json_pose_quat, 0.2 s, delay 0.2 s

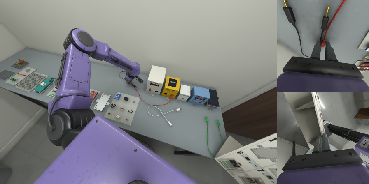R 376 -594 283, -47 17 -87, -81 30 50, 2. L 517 393 24, 6 37 -93, -99 15 0, 20. Base. Head 32 56. Camera 111 38 652, 47 30 -83, 53 -85 0
{"right": {"position": [0.376, -0.594, 0.283], "rotation": [0.148, 0.554, -0.792, -0.212], "gripper": 0.002}, "left": {"position": [0.517, 0.393, 0.024], "rotation": [0.146, -0.638, 0.745, 0.126], "gripper": 0.020}, "base": [0.000, 0.000, 0.000], "head": [0.561, 0.978]}

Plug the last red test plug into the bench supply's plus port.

{"right": {"rotation": [0.149, 0.554, -0.791, -0.214], "gripper": 0.000}, "left": {"position": [0.503, 0.396, 0.021], "rotation": [0.147, -0.638, 0.746, 0.124]}}
